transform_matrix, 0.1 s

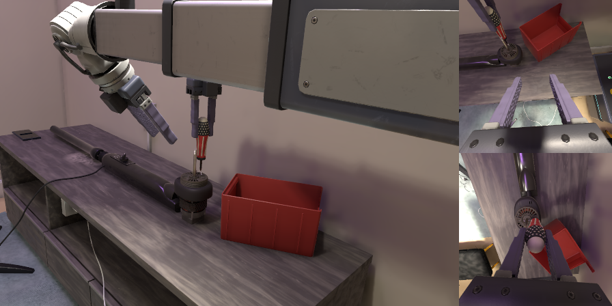R 808 -165 244, 0 0 -100, -22 -98 0, 33. L 699 40 297, -1 -63 -78, -100 1 0, 50. Camera 133 440 493, 65 -69 -32, -71 -70 6
right matrix: 0.976 -0.220 -0.004 0.808 -0.220 -0.976 -0.001 -0.165 -0.004 0.002 -1.000 0.244; gripper: 0.033
left matrix: -0.002 -1.000 -0.007 0.699 -0.778 0.006 -0.628 0.040 0.628 0.004 -0.778 0.297; gripper: 0.050

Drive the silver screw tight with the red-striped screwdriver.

right matrix: 0.976 -0.219 -0.004 0.807 -0.219 -0.976 -0.002 -0.166 -0.003 0.002 -1.000 0.244; gripper: 0.001
left matrix: -0.003 -1.000 -0.006 0.699 -0.779 0.006 -0.627 0.040 0.627 0.003 -0.779 0.297
